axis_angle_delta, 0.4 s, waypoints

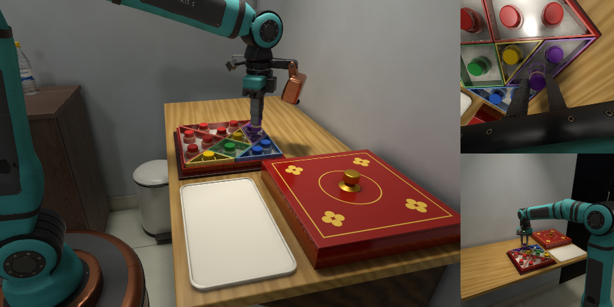R 643 164 82, 0 0 -100, 48 88 0, 26. Camera 499 -579 366, 8 88 -46, 100 -10 0

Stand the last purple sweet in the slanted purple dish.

position: -0.1 0.0 -1.3; rotation: 0.94 -0.33 0.05 0.1; gripper: 2.3
